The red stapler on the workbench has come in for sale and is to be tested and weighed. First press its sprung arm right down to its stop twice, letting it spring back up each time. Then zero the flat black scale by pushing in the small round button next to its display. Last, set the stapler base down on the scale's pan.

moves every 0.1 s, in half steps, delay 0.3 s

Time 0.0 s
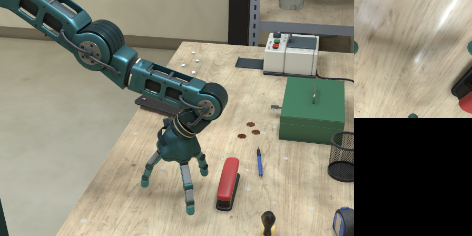C529 R498689507500600500597500475148t500416653i573542653m427542653e457606522

hold
Rt500508503i497498502m503498502
Rt500538510i483490507m517490507
Rt500571507i464479510m536479510
Rt500593489i453473508m547473508
Rt500580475i457475502m543475502
Rt500546478i474485499m526485499
Rt500517489i493496500m507496500
Rt500505497i499500499m501500499
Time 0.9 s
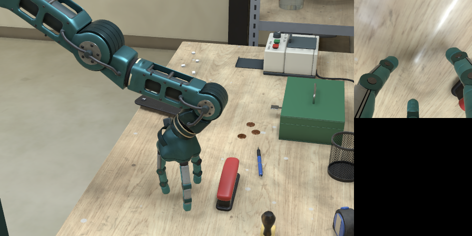C529 R498689507500600500597500475039t500500656i536521663m464521663e457606522

Rt500494504i495497492m505497492
Rt500482510i491495473m509495473
Rt500475511i497499457m503499457
Rt500477509i504502462m496502462
Rt500482508i506503474m494503474
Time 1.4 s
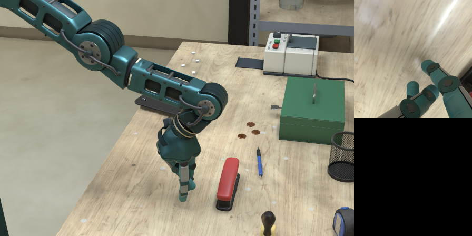C529 R498689507500600500597500475025t500528641i515509658m485509658e457606522

Ri502501490m498501490
Rt500494502i502501496m498501496
Ri501501498m499501498
R503500503500496500500
R507498506498488498500t500499500
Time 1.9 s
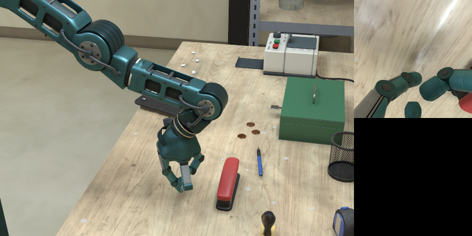C529 R498689507500600500597500475011t500504652i516509615m484509615e457606522

R515496505495474497500i500500499m500500499
R520494504493460496500
R526488502493450496500
R525484497492446498500
R528474496490444500500
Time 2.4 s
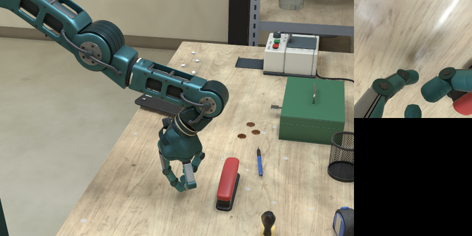C529 R500689508502600498599498488010t500500653i517510613m483510613e458606525

R529466498491444504500
R529460506490446506500
R530456511490446506500
R526458520490444508500
R524456524490444508500
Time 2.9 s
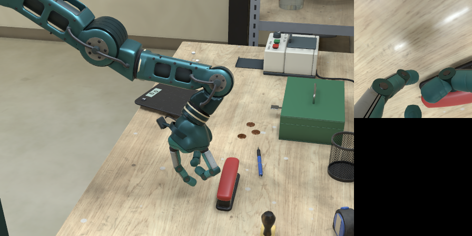C529 R507682507504600492593499536010t500500653i517510612m483510612e460606531

R520460529488446508500
R517468534488446508500
R516478538489444506500
R517484536489444504500
R517490534489444504500
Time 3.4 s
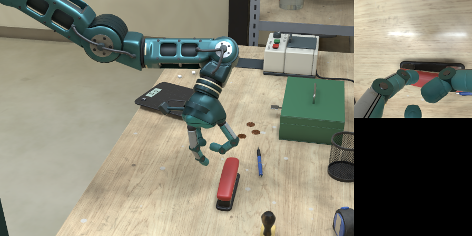C529 R514671513503599484564510576010t500500653i517510612m483510612e457611541

R520494531489444502500
R523498527489444502500
R525498524490446500500
R530498521492446500500
R531498517492444500500
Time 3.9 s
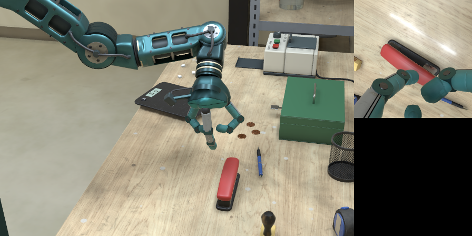C529 R519668522510597477513522597010t500500653i517510612m483510612e450619548

R529498519490446500500
R528500520488448499500
R522500521490458500500
R517500518494470499500
R510500512498482500500
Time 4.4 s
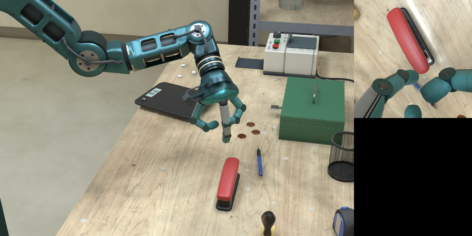C529 R527667527520595476471529591010t500500653i517510612m483510612e444624550

hold
hold
R500502500
R499512496
R498528491
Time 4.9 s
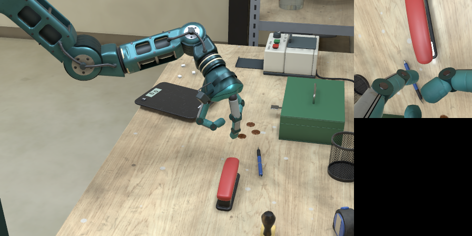C529 R530667530524594476453533582010t500500653i517510612m483510612e443626551

R495548487
R495562485
R496564489
R497558497
R495552503
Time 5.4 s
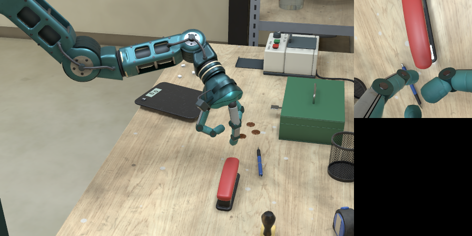C529 R529675528524594476453533582010t500500653i517510612m483510612e441626550

R492550507
R493548505500500502500
R491542502
R491540502
hold
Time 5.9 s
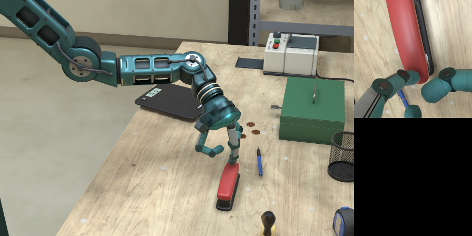C529 R529686528526593476454534582010t500501652i517510612m483510612e443625550

hold
Rt500499502
R491540502
R491544502
R489548502
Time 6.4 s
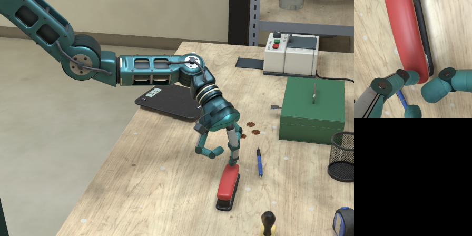C529 R529686528527593475454535582010t500500651i517510612m483510612e443625550

hold
Rt500499503
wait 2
R492538500
R495522497
R498500491
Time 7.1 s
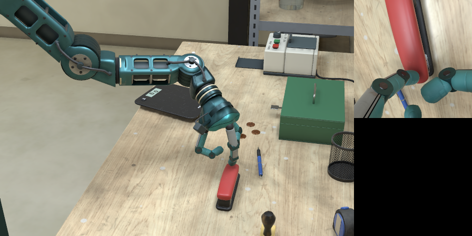C529 R529686528527593474454536581010t500501652i517510612m483510612e443625550

R500476490t500499501
R500466492
R499472496
R500488498t500499500
R500506500t500500499
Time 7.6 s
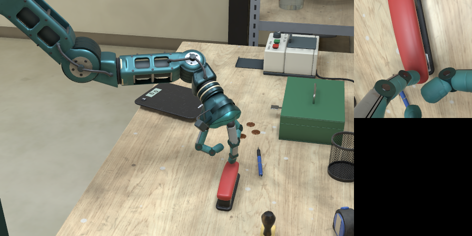C529 R529682527525594475454534582011t500501653i517510612m483510612e441627550

R500526502
R499536504t500501499
R496542507
R494550507
R492548507
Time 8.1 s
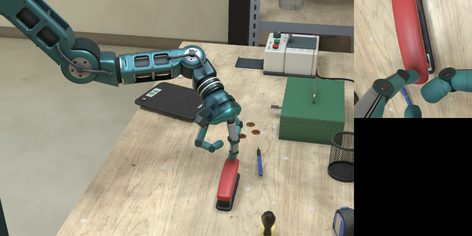C529 R529682527524594476454533582010t500500653i517510612m483510612e442626549

R493542505
hold
R493542503
hold
hold
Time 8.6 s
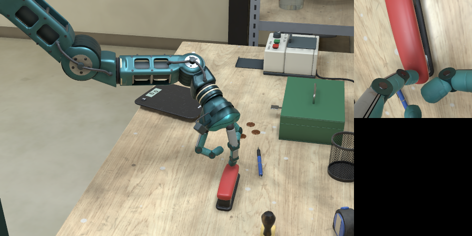C529 R529686528527593475454535582010t500499652i517510612m483510612e443625550

R491546504
R491550504
hold
R491550504
hold
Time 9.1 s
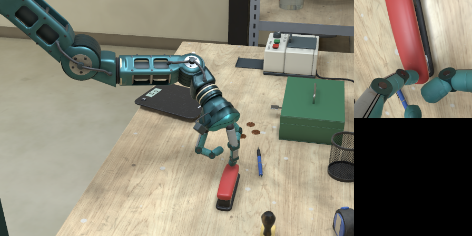C529 R529686528527593474454536581010t500499652i517510612m483510612e443625550

Rt500502501
R491548502
R491536502t500503501
R494522501
R496492499
R497462503503496505500t500502499
R490446527504488501500t500501500
